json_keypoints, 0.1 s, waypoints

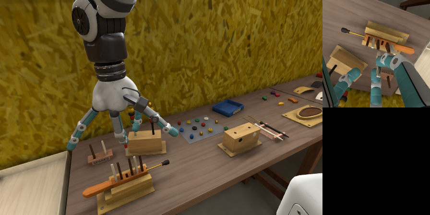R 383 433 185, 0 0 -100, 28 96 0, 153, tips 0 -124 123, 12 -4 147, 69 95 129, -7 9 147, -37 -12 146. Base. Camera 58 343 424, 89 -1 -46, -5 -100 -7
{"arm": {"points": [383.2, 433.3, 305.3, 359.4, 350.2, 185.3, 407.0, 516.6, 185.3], "thumb": [0.0, -124.4, 123.0], "index": [12.2, -4.1, 146.7], "middle": [69.0, 94.9, 129.3], "ring": [-7.2, 9.4, 146.8], "little": [-36.8, -11.7, 146.3]}, "base": [0.0, 0.0, 0.000]}

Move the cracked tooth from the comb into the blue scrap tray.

{"arm": {"points": [421.5, 390.6, 325.3, 397.4, 309.4, 204.9, 444.6, 473.1, 205.7], "thumb": [0.0, -124.5, 122.9], "index": [7.9, -1.2, 143.8], "middle": [68.8, 94.6, 129.6], "ring": [-3.0, 5.8, 144.2], "little": [-36.9, -11.7, 146.2]}, "base": [-0.5, -0.2, 0.000]}
